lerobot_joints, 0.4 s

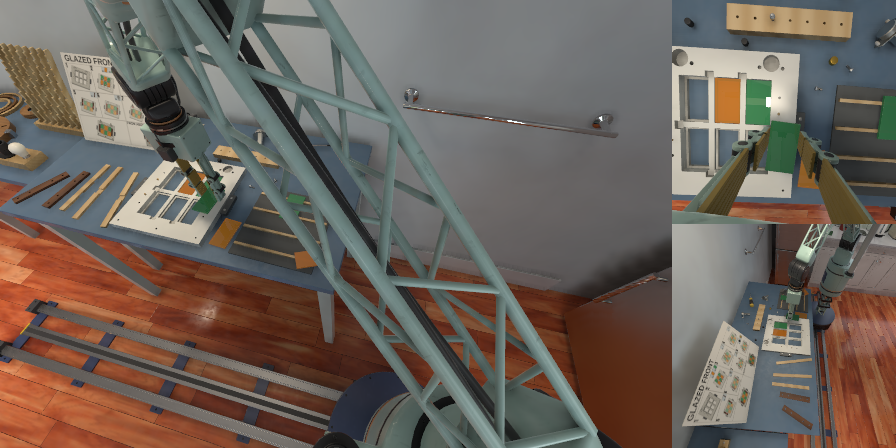R joints -57 50 85 -1 46 63, 508 744 938, 0 -2 -100, -9 -100 2, 55. Torso joints 163. Base. Camera 50 227 1581, 55 13 -82, 24 -97 0
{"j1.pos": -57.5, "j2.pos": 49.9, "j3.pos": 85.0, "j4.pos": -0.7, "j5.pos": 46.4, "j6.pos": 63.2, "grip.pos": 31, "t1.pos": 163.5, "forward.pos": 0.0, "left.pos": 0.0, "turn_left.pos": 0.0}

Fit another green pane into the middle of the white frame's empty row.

{"j1.pos": -61.8, "j2.pos": 55.3, "j3.pos": 72.1, "j4.pos": -0.1, "j5.pos": 52.6, "j6.pos": 63.2, "grip.pos": 28, "t1.pos": 163.5, "forward.pos": 0.0, "left.pos": 0.0, "turn_left.pos": 0.0}
